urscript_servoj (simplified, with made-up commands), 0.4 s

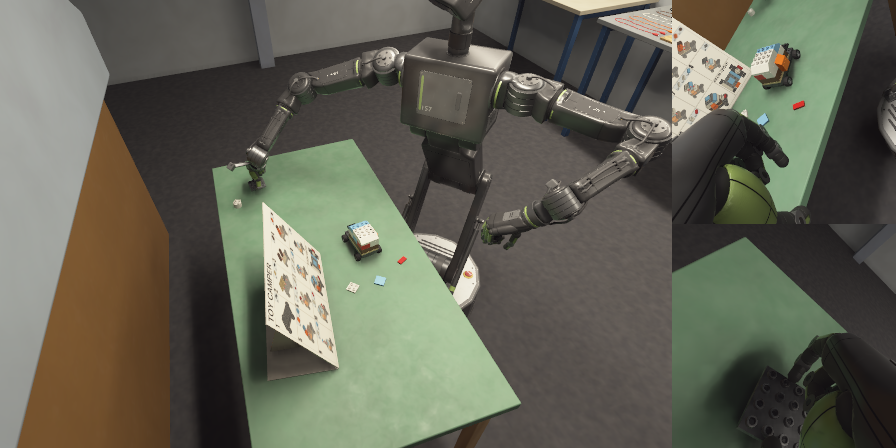R joints 51 67 -87 60 59 -75 131, 346 -651 759, 1 -1 -100, -55 -83 0, 36, tips 16 12 112, 15 81 113, 6 45 63, -10 42 57, -22 41 51. L joints 81 81 -95 109 119 -59 -67, 369 301 941, -1 -1 -100, -12 99 -1, 25, tips 16 -19 124, 15 -74 125, 6 -44 74, -10 -40 66, -22 -39 59. Torso joints 455. Base. Camera 1228 384 1773, -58 -42 -69, -55 84 -5
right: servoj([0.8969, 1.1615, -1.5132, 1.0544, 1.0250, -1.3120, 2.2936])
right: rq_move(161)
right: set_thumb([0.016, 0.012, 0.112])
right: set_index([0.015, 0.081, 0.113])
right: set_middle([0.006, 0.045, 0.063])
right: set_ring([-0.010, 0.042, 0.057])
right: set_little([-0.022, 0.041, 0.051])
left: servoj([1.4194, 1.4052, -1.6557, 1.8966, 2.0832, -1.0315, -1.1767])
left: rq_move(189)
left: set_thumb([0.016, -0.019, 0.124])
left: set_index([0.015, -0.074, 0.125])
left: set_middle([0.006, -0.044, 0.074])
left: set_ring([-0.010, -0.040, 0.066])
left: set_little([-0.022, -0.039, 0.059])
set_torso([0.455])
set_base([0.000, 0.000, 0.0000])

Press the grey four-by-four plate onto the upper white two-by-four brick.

right: servoj([0.9614, 1.3059, -1.5936, 1.5014, 0.8402, -1.3221, 2.3232])
right: rq_move(200)
right: set_thumb([0.016, 0.023, 0.110])
right: set_index([0.016, 0.070, 0.111])
right: set_middle([0.006, 0.044, 0.064])
right: set_ring([-0.011, 0.042, 0.057])
right: set_little([-0.021, 0.041, 0.052])
left: rq_move(190)
left: set_index([0.015, -0.073, 0.125])
left: set_little([-0.021, -0.039, 0.059])
set_base([0.000, 0.000, 0.0001])
